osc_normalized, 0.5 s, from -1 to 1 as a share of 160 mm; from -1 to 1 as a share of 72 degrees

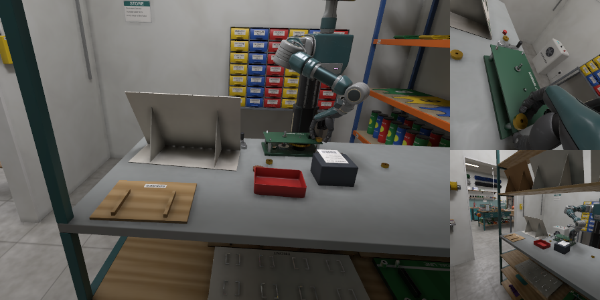R 528 -154 83, 1 1 -100, -76 -65 -1, 32, tips 15 22 124, 24 71 125, 5 67 124, -10 40 66, -22 40 58. Base. Camera 1533 -609 455, -92 6 -39, 5 100 2

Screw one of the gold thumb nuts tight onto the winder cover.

[0.005, 0.000, 0.003, -0.003, -0.003, 0.806, 0.28, 0.000, 0.000, 0.000, 0.000, 0.000, 0.000, 0.006, 0.010, 0.005, 0.000, 0.000, 0.000, 0.004, -0.003, 0.007, -0.001, 0.001, -0.001]
